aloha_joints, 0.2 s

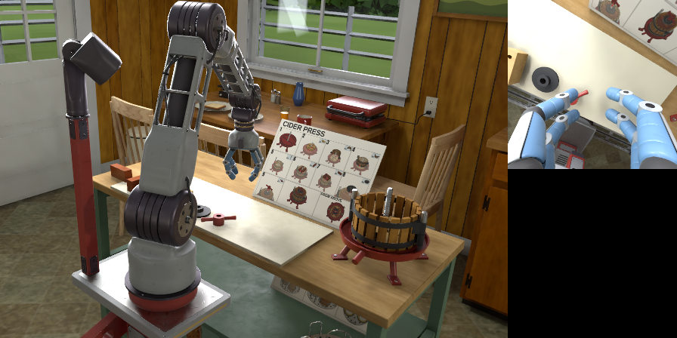R joints -19 19 113 0 45 80, 765 164 171, 6 2 -100, 49 -87 1, 40, tips 18 -28 147, 18 28 147, -18 28 147, -18 -28 147. Torso joints 371. Base. Camera -370 -794 759, 73 59 -36, 64 -77 4
[-0.337, 0.325, 1.966, 0.001, 0.791, 1.390, 0.32, 0.018, -0.028, 0.147, 0.018, 0.028, 0.147, -0.018, 0.028, 0.147, -0.018, -0.028, 0.147, 0.371, 0.000, 0.000, 0.000]

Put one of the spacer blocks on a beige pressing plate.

[-0.474, 0.378, 1.932, -0.005, 0.786, 1.689, 0.32, 0.018, -0.028, 0.147, 0.018, 0.028, 0.147, -0.018, 0.028, 0.147, -0.018, -0.029, 0.147, 0.371, 0.000, 0.000, 0.000]
